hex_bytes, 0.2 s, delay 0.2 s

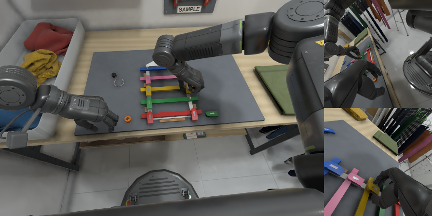R 118 479 386, 0 100 0, 100 0 -1, 32, tips 15 23 124, 24 70 125, 6 70 126, -10 41 66, -21 39 59. L -182 417 181, 0 100 0, -99 0 -16, 32, tips 15 -23 125, 24 -70 126, 7 -70 125, -10 -40 66, -21 -39 59. Base. Head -5 54. Camera 521, 1 86 52, 100 -1 0

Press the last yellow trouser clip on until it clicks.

86B86D79E800800800A9B800800800800800800800800800800800800800800800800800800800800800AAD800800800800800800800800800800800800800800800800800800800800
